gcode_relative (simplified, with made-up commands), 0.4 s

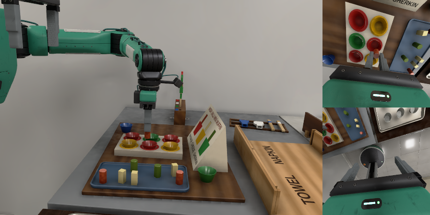R 444 -170 366, 0 0 -100, 0 -100 0, 110. L 605 140 105, 0 0 -100, 17 -99 0, 18. Base. Camera 787 -683 386, -16 95 -25, 98 18 4

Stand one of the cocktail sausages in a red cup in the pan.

T1 G91 G1 X-0.2 Y0.1 Z0.1
T2 G91 G1 X5.8 Y8.6 Z-6.7 A0.0 B0.0 C0.0 S15.5
